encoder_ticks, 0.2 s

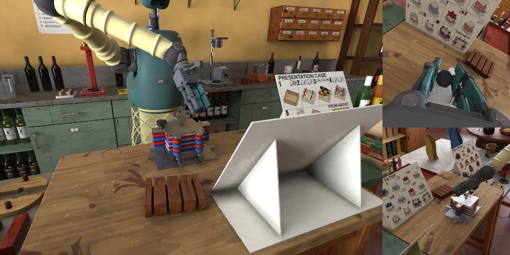R joints 122 23 60 114 62 50 85, 776 79 191, 65 24 -72, 36 -93 1, 34. Torso joints 617. Base. Camera 1468 -117 388, -91 22 -36, 23 97 0
3432,2315,2728,3341,2756,2616,3011,34,617,0,0,2048

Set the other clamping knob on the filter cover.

3426,2306,2732,3372,2727,2633,3054,0,617,0,0,2048
